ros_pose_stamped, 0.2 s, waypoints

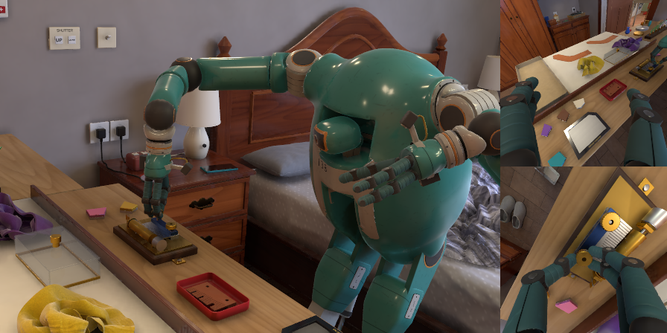R 488 -247 68, 1 1 -100, 78 62 1, 14, tips 0 -17 145, 12 15 145, -12 13 146. L 445 309 306, 76 -50 -41, -61 -78 -17, 126, tips 0 75 145, 12 -74 147, -12 -74 147. Base. Camera 1176 919 630, -61 -73 -31, -78 62 7
right_pose: {position: {x: 0.4878, y: -0.2470, z: 0.0684}, orientation: {x: 0.436, y: 0.900, z: 0.006, w: 0.001}}
right_gripper: {position: 0.0144}
right_thumb: {thumb_x: 0.0000, thumb_y: -0.0174, thumb_z: 0.1448}
right_index: {index_x: 0.0115, index_y: 0.0150, index_z: 0.1454}
right_middle: {middle_x: -0.0115, middle_y: 0.0131, middle_z: 0.1456}
left_pose: {position: {x: 0.4445, y: 0.3092, z: 0.3064}, orientation: {x: 0.778, y: -0.316, z: 0.533, w: 0.107}}
left_gripper: {position: 0.1261}
left_thumb: {thumb_x: 0.0000, thumb_y: 0.0751, thumb_z: 0.1454}
left_index: {index_x: 0.0115, index_y: -0.0741, index_z: 0.1465}
left_middle: {middle_x: -0.0115, middle_y: -0.0741, middle_z: 0.1465}
base: {forward: 0.0000, left: 0.0000, turn_left: 0.000}

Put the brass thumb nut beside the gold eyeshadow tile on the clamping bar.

right_pose: {position: {x: 0.4850, y: -0.2466, z: 0.0664}, orientation: {x: 0.437, y: 0.900, z: 0.006, w: 0.001}}
right_gripper: {position: 0.0000}
right_thumb: {thumb_x: 0.0000, thumb_y: 0.0019, thumb_z: 0.1363}
right_index: {index_x: 0.0115, index_y: -0.0013, index_z: 0.1382}
right_middle: {middle_x: -0.0115, middle_y: -0.0019, middle_z: 0.1398}
left_pose: {position: {x: 0.4449, y: 0.3095, z: 0.3062}, orientation: {x: 0.776, y: -0.319, z: 0.533, w: 0.111}}
base: {forward: 0.0002, left: -0.0006, turn_left: 0.000}
